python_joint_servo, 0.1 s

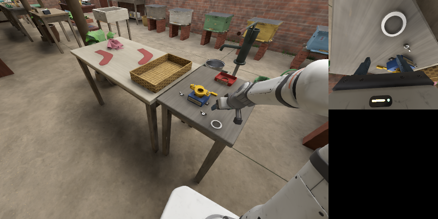R joints -14 9 122 26 20 -40, 553 155 61, 46 27 -85, -51 86 -1, 76. Torso joints 303. Base. Camera -6 189 536, 61 34 -72, 49 -87 0
arm.servo_j([-0.239, 0.150, 2.134, 0.456, 0.347, -0.693])
arm.gripper.move(0.076)
torso.move(0.303)
base.move(0.000, 0.000, 0.000)

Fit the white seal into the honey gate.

arm.servo_j([-0.258, 0.061, 2.246, 0.432, 0.357, -0.680])
